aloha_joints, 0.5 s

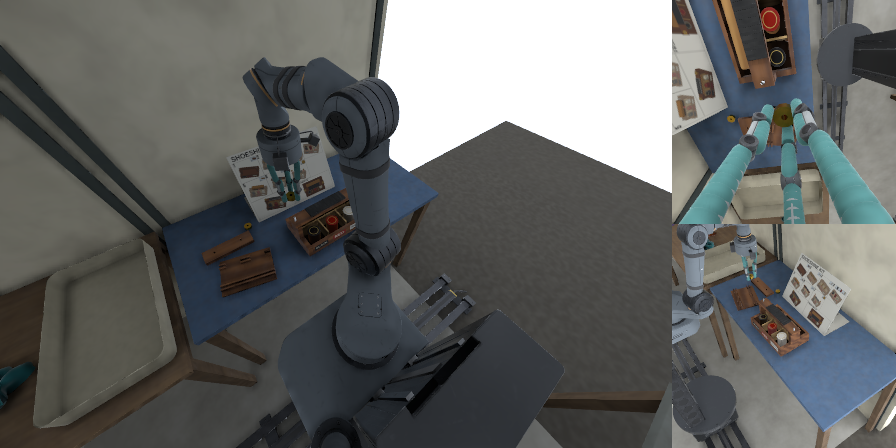R joints 42 -52 6 97 -27 92 -140, 473 -46 327, 0 1 -100, -84 -55 0, 29. Torso joints 781. Base. Camera 1 125 808, 50 -36 -79, -58 -81 0
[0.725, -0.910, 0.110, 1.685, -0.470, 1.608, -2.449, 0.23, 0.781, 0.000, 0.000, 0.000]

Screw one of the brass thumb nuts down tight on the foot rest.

[0.729, -0.861, 0.307, 1.653, -0.398, 1.394, -2.409, 0.17, 0.781, 0.000, 0.000, 0.000]
